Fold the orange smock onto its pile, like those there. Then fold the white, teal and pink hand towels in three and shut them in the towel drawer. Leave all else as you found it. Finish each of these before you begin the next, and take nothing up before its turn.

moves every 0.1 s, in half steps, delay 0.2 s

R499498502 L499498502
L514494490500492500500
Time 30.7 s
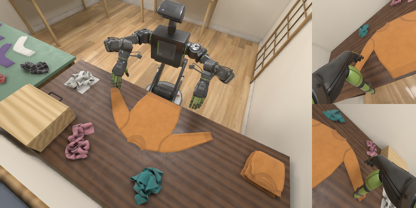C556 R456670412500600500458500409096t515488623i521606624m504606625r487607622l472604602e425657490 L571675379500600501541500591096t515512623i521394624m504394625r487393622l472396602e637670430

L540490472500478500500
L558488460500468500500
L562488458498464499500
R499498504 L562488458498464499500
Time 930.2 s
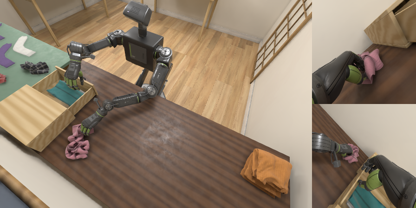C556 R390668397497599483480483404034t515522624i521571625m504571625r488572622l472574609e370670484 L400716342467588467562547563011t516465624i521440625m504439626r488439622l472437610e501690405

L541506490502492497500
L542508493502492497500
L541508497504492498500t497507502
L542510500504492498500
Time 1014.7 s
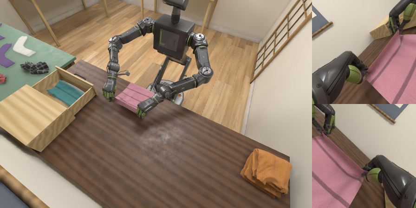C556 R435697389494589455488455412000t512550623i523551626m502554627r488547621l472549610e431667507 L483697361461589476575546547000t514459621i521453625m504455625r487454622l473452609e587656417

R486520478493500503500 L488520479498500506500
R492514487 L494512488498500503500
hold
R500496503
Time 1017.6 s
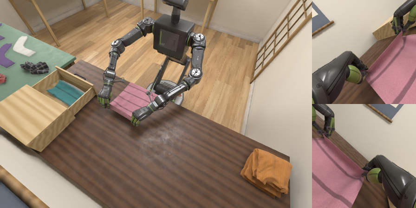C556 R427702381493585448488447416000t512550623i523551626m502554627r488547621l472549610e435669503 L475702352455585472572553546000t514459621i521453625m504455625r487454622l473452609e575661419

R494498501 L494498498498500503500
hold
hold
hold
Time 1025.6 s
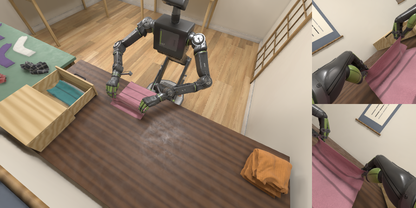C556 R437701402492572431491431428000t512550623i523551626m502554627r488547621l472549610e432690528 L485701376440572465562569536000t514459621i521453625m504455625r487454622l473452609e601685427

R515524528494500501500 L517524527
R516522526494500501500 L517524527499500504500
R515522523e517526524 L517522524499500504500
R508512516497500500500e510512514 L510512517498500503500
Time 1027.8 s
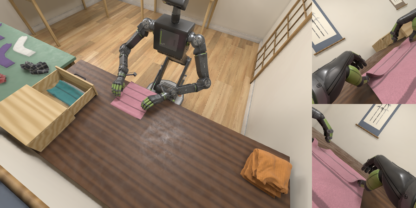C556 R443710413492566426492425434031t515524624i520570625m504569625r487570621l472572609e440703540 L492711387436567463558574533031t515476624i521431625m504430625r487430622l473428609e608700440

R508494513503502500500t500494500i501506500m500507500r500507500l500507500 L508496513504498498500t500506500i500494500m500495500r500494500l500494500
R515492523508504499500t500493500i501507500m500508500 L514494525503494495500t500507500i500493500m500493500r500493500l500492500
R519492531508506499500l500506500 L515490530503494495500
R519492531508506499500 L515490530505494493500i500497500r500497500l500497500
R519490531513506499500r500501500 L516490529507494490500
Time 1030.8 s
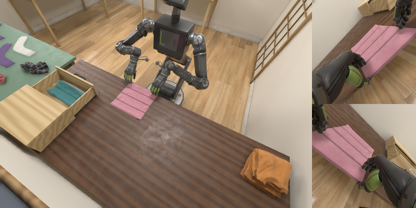C556 R463711452496600491460490409045t515517624i521577625m504577625r487577621l472579609e433695537 L511712425493599493566510574045t515483624i521424625m504423625r487423622l473420609e601696434

R501510506484504508500 L505510503487494511500
R503504507480502510500 L507506505482494514500
R503504507479502509500 L505504506481494516500
R503504507479502509500 L505504503481496516500
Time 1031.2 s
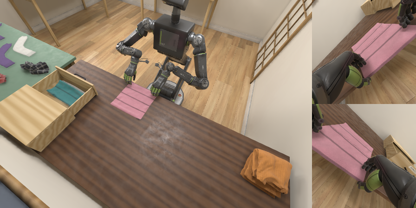C556 R463714452492598482458481411045t515517624i521577625m504577625r487577621l472579609e434697541 L512715425488598485562519576045t515483624i521424625m504423625r487423622l473420609e604699437

R503504507479502509500e504508532 L505506503481496513500e524510517
R504504505479502509500 L505504503481494513500
R504506505479504509500 L504504505482494514500
R504506505480504510500 L504506505482494514500
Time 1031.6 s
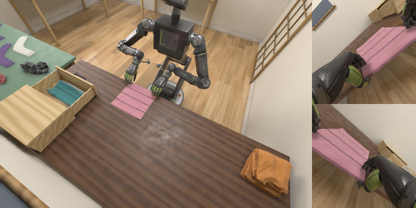C556 R463715453485594469459466415045t515517624i521577625m504577625r487577621l472579609e435698547 L512716425480594472557534574045t515483624i521424625m504423625r487423622l473420609e608701440

R503504507479502512500 L505506503482496514500
R502504504477500511500 L505506503482498514500
R502506504479500509500 L503506502482500514500
R500506503480500510500 L503506502481502513500
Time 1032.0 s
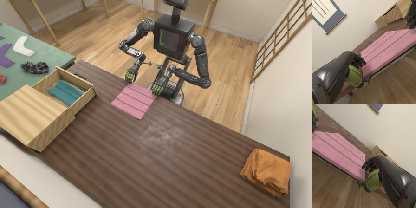C556 R463716453477586455461450423045t515517624i521577625m504577625r487577621l472579609e437701553 L513717426471587459550550570045t515483624i521424625m504423625r487423622l473420609e612705445

R500508503480498510500e509502526 L503506502481504513500
R502508501479498509500e507502525 L502506501482504514500
R502506501479498509500 L502508501481502516500e520502514
R500506500479500509500 L501508498482502514500
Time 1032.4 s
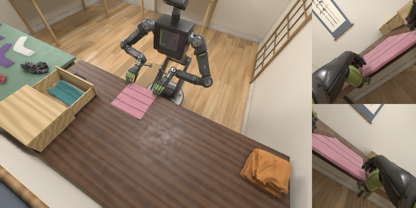C556 R463717453472577442466436431045t515517624i521577625m504577625r487577621l472579609e440703560 L513718426462576448546564561045t515483624i521424625m504423625r487423622l473420609e617706450

R498504499480500510500 L500504497481502513500
R496502492480498510500 L497502493482502514500
R494500488480500510500 L495500489482500514500
R494500491487500505500 L497498490489500509500
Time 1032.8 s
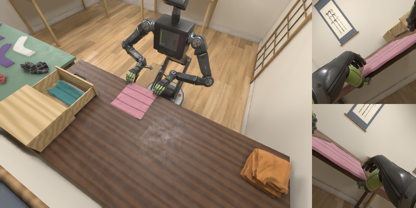C556 R462718452467564431472424442045t515517624i521577625m504577625r487577621l472579609e442705564 L512719425453564439539577551045t515483624i521424625m504423625r487423622l473420609e621707453

L498498496
hold
R500498500
hold
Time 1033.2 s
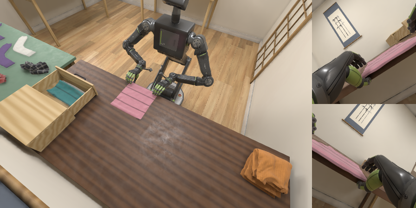C556 R461718451465558426475418448045t515517624i521577625m504577625r487577621l472579609e444706565 L512719424450557435535582545045t515483624i521424625m504423625r487423622l473420609e621708454

hold
L500498500
hold
L500498497
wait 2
L500500500
hold
Rt500505500i500495500m500495500r500495500l500495500 Li500505500m500505500r500505500l500505500
R500498500 L502498501
R500496503m500495500r500495500l500495500 L503496502i500505500m500505500r500505500l500505500
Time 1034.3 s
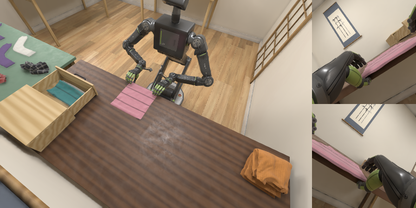C556 R461718451465558426474418448045t515517624i521577625m504577625r487577621l472579609e444706565 L511718423450557435535582545045t515483624i521424625m504423625r487423622l473421609e621708454

R502494504t500499500i500495500m500495500r500495500l500495500 L502494504i500505500m500505500r500505500l500505500
R502494504m500495500r500495500l500495500 L502494504i500505500m500505500r500505500l500505500
R503496502i500496500m500495500r500495500l500495500 L502494504i500506500m500505500r500505500l500505500
R505496503i500495500m500495500r500495500l500495500 L504496505i500506500m500505500r500505500l500505500
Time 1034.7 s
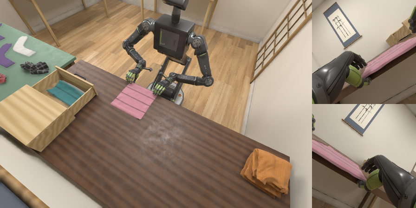C556 R462717451465558426474418448036t516520624i521571625m504571625r487572621l473573609e444706565 L512718424450557435535582545039t515483624i521429626m504429625r487429622l473426609e621708454

R504494505m500495500r500495500l500495500 L504496505i500506500m500505500r500505500l500505500
R502494504t500499500i500495500m500495500r500495500l500495500 L502494504i500506500m500505500r500505500l500505500
R502494504i500495500m500495500r500495500l500495500 L502494504i500506500m500506500r500505500l500505500
Ri500495500m500495500r500495500l500495500 L502496504i500506500m500506500r500505500l500505500
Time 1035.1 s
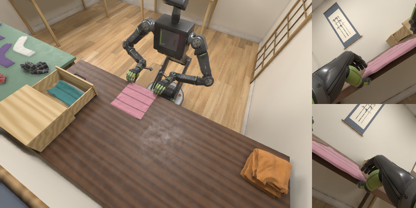C556 R462716452465558426475418448031t515518624i521565625m504564625r487564621l473566609e444705566 L512717425450557435535582545032t515483624i521437626m504436626r487436622l473434609e622708455

R502496501i500495500m500495500r500495500l500495500 L502496501i500506500m500506500r500505500l500505500
Ri500495500m500495500r500495500l500495500 Li500506500m500506500r500505500l500505500
R500496500i500495500m500495500r500495500l500495500 L500496497i500506500m500506500r500505500l500505500
Ri500495500m500495500r500495500l500495500 Li500507499m500506500r500505500l500505500
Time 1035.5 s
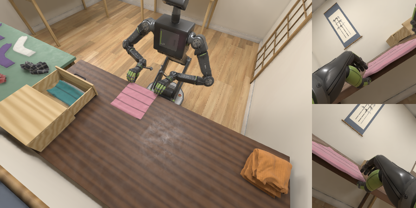C556 R463716453465558426474418448027t515517624i521560625m504559626r487559622l473561609e444705566 L513716426450557435535582545025t515483624i521444626m504442626r487441622l472439609e622708455

R498498499i500495500m500494500r500495500l500495500 Li500507498m500506499r500505500l500505500
Ri500495500m500494500r500495500l500495500 Lm500506499r500505500l500505500
Ri500494499m500494499r500495500l500495500 Lt500484498i499506498m500503498r500506500l500506500
Ri500494499r500495500l500496500 Lt500490500i500500501m500502500
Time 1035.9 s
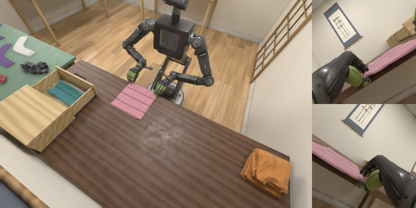C556 R462715453465558426474418448021t515517624i521554626m504553626r487553622l472555609e443705566 L513716425450557435535582545018t515483624i521451625m504449626r487447622l472445609e622708455

Rt500511499i499497499m500498499 Lt500490500
Rt501525496i499492497m500496498 Lt500494501
Rt500510500i500499499m500499500 Lt500493500
Rt500506501m500500501 Lt500493500
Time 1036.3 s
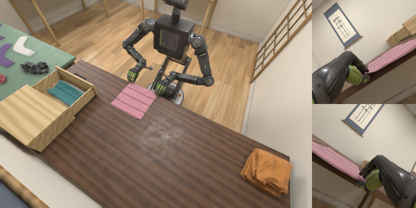C556 R462715453465558426474418448010t515522624i521548625m504547625r487547622l472549609e443705566 L513716425450557435535582545004t515472624i521455624m504453625r487453622l472451609e622708455

Rt500506499i499499499m500500501 Lt500493500
Rt502523492i498490496m501495497 Lt500493500
Rt504537482i497481491m501490494 Lt500492499
R501498498t505538480i498479489m501490494 Lt500489497i499504498m500502499
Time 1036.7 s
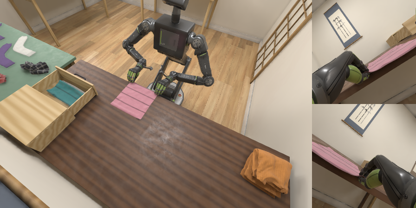C556 R462715453465558426474418448000t515533624i521547624m504546625r487547622l472549609e443705566 L513716425450557435535582545000t515467625i521453624m504453625r487453622l472451609e622708455

Rt505533483i500480490m501491495
Rt505531484m500491495
Rt505532484i497481490
Rt506534483
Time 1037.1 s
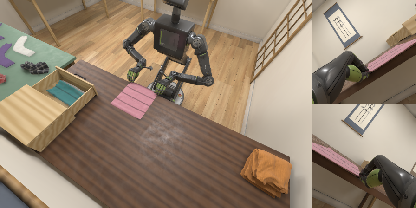C556 R462715453465558426475418448000t514538622i521545624m504545625r487547622l472549609e444705566 L513716425450557435535582545000t515465625i521454624m504454625r487453622l472451609e622708455

R496492495503500500500t506534482i497480489m501491494 L496492492502500497500
R492480484507500497500t506535481m500490494 L490480483506500495500
R486472478510500497500t506536480i497479488 L487470473507500493500
R484470474510500497500 L484466467507500493500
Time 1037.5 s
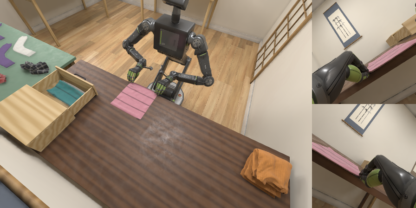C556 R462715452465558427474419448000t514539623i521545624m505545625r487547622l472549609e443705565 L513716425450559436536581546000t515466625i520455624m504454625r487453622l472451609e622707454

R483468473516500494500m501489493 L481466464513500489500t501485496e475480460
R482464470524498490500i497479488 L482464470520502485500t502485496i500501500m501501500e471472452
R484460471528496488500 L484458471523504482500t502484495e468464448
R484462471529496487500 L484460471524504480500t502484495i500503499e466462448
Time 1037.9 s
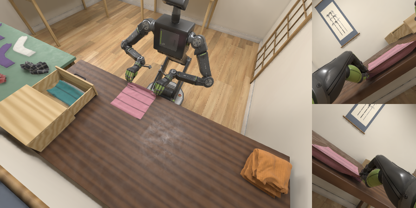C556 R459709447467566432472425441000t514540622i521546624m505546625r487547622l472549609e440703559 L510710420454566441541575552000t514467626i520457623m504455624r487453622l472451609e617705448

R484464471528496488500 L484464471524504480500t502484495m500503499e463462452
R485470472525494489500m502489493 L484470474520504482500t502483494i499506497m500503498e466464458
R484474474521496491500 L486474475518504486500t502482494m500504498e470466463
R484476474520498492500 L486476475517502487500t502481493i499507497e469468468
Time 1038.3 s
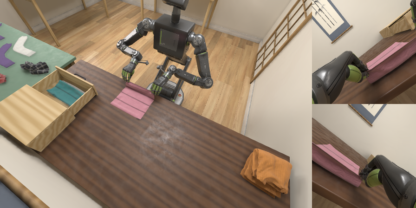C556 R455701440476582448467443424000t513540622i521546624m504546625r487547622l472549609e432694544 L506702413464583456552556564000t515465625i521455624m504454625r487453622l472451609e608695435

R486478475520498492500 L486478475516502484500t502480493
R485478472519496491500 L485478472516502484500t503479492i500508496m501504497
R484482471519496491500 L484482471517502487500t503478492i499509496m501505497
R482486470520496492500e493468458 L484486471515502489500t503478491
